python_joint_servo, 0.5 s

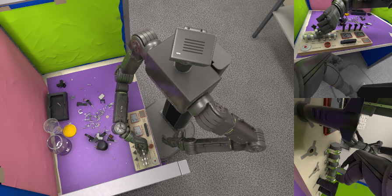R joints 14 14 -54 83 -90 59 23, 314 121 59, 30 82 -49, -93 36 3, 11, tips 13 22 105, 12 55 106, 6 37 56, -8 35 50, -18 33 45. L joints -48 41 -17 126 45 -42 19, 120 127 41, -48 -49 -73, -88 30 38, 81, tips 13 10 103, 18 -89 104, 3 -90 105, -11 -90 102, -24 -88 86. Torso joints 807. Base. Camera 457 249 1385, -25 -26 -93, -79 61 4
right.servo_j([0.248, 0.245, -0.941, 1.453, -1.577, 1.037, 0.394])
right.gripper.move(0.011)
right.move_thumb(0.013, 0.022, 0.105)
right.move_index(0.012, 0.055, 0.106)
right.move_middle(0.006, 0.037, 0.056)
right.move_ring(-0.008, 0.035, 0.050)
right.move_little(-0.018, 0.033, 0.045)
left.servo_j([-0.837, 0.721, -0.303, 2.198, 0.789, -0.737, 0.333])
left.gripper.move(0.081)
left.move_thumb(0.013, 0.010, 0.103)
left.move_index(0.018, -0.089, 0.104)
left.move_middle(0.003, -0.090, 0.105)
left.move_ring(-0.011, -0.090, 0.102)
left.move_little(-0.024, -0.088, 0.086)
torso.move(0.807)
base.move(0.000, 0.000, 0.000)

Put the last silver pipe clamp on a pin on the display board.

right.servo_j([0.239, 0.229, -0.937, 1.397, -1.560, 1.031, 0.320])
right.gripper.move(0.000)
right.move_thumb(0.013, 0.029, 0.103)
right.move_index(0.013, 0.047, 0.104)
right.move_ring(-0.008, 0.035, 0.051)
right.move_little(-0.018, 0.034, 0.045)
